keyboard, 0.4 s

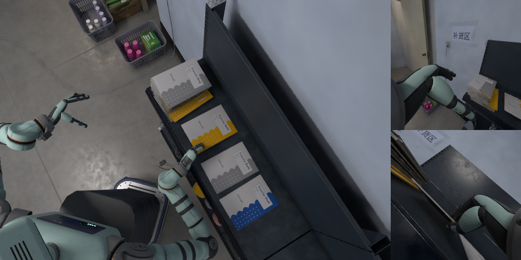R 18 1151 160, 53 64 55, 45 -77 46, 10, tips 13 26 105, 17 49 107, 0 48 103. L -377 900 248, 78 62 5, -2 10 -100, 81, tips 13 10 103, 18 -89 104, 3 -89 105. Camera 1182, 0 98 20, 100 0 0

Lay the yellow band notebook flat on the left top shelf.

R> a22 r19 s24 k1 j1 z20 thumb 0 -8 0 index 1 5 -1 middle 3 5 1
